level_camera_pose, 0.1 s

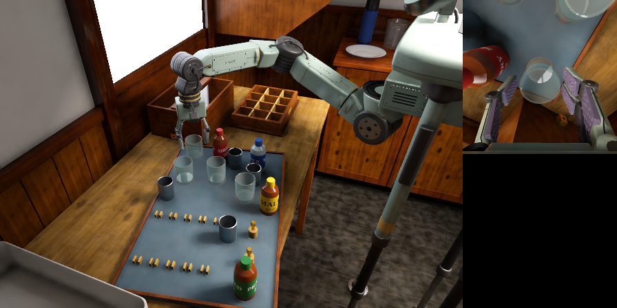R -124 588 869, 0 100 0, -97 0 -24, 69. Base. Camera 665, 0 59 80, 100 1 0
R469647467500600500403500476069 B500500500

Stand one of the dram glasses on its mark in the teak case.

R469648467500600500403500476069
